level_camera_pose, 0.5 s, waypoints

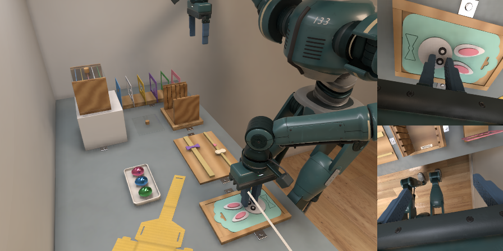R 34 271 1053, 0 100 0, -36 0 93, 110. L 153 549 507, -1 100 0, -93 -1 -37, 18. Base. Camera 575, -1 53 85, 100 1 0
R509568513500600500464500593110 L538637377499600500407499463018 B500500500

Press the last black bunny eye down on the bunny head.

L538636377
